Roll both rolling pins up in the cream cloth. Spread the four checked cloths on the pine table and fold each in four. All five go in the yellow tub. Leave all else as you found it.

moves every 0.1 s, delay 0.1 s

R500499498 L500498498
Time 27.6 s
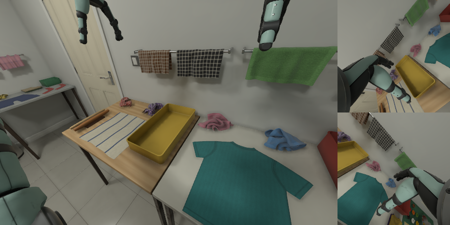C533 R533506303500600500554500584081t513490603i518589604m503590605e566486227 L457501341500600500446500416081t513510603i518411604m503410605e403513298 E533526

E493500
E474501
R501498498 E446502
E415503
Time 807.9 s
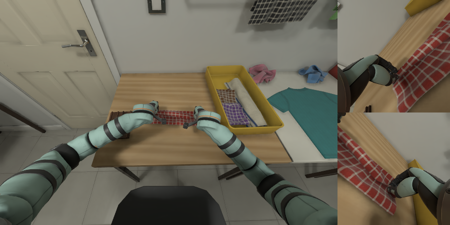C553 R534634339502599517510483598000t515539603i518547605m504542603e582617259 L481634348503598517489517402000t511459601i519454605m503454605e413603280 E500546

R498477509501499502500e499493514 L499472503501500499500
R499477511502499503500 L499470503501500497500
R499477511503498504500 L498469503502500496500
R500476511503498504500 L498469503502500496500
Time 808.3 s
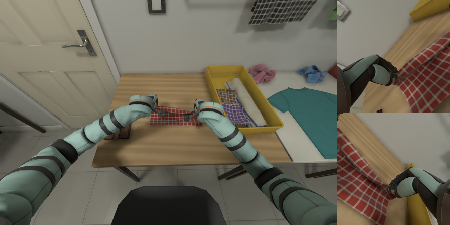C553 R533625343499598519509482598000t515539603i518547605m504542603e581615264 L481623349505598518489518402000t511459601i519454605m503454605e412600283 E500546

R500475510502498503500 L499470504501500496500
R500473509502499502500 L499470504502500497500e499489509
R499472508502499502500 L499469504502500497500e499487510
R499472507502499502500 L499469505501499498500
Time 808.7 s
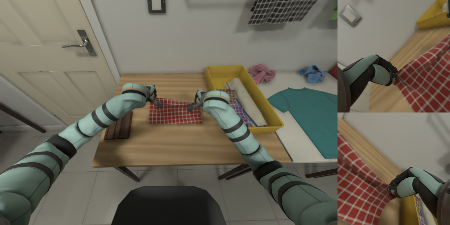C553 R533614349494597522508478597000t515539603i518547605m504542603e580612269 L480609351510597521490522403000t511459601i519454605m503454605e411596286 E500546

R500470507502499502500 L499468505502499498500
R500470507502499501500 L500469505502500498500
R499470508502499501500e498487517 L499469506502500498500
R500471509502499502500 L499470507
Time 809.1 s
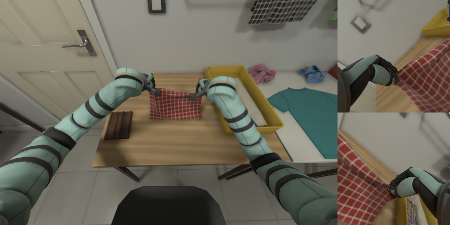C553 R533602352491597524506476597000t515539603i518547605m504542603e578608275 L480596354514596523491524403000t511459601i519454605m503454605e412591290 E500546

R500472509502499502500 L499472507502500499500
R500473510502499502500 L500473508502500498500
R500474511503498502500 L500474510502499498500
R501474515503497502500 L500473514502499497500
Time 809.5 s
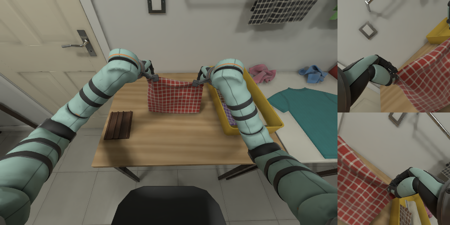C553 R533590357487596527506474596000t515539603i518547605m504542603e577602282 L480584358516595525492527404000t511459601i519454605m503454605e413585294 E500546

R500475518503497502500 L500475517503500497500
R501479520502497502500 L499479520502500498500
R501484522502498502500 L499484523501500498500
R500489525 L500490525
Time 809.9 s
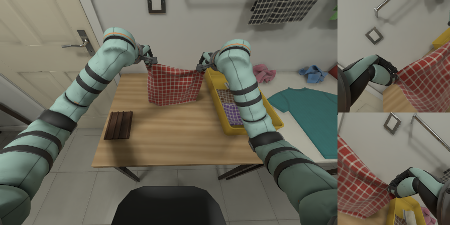C553 R533580365483594529502471596000t515539603i518547605m504542603e577595289 L480574366519594528494529405000t511459601i519454605m503454605e416579298 E500546

R500494525 L500494525
R500496521 L500496521501499500500
R500497516 L500497515
R500498507 L500498507501500500500
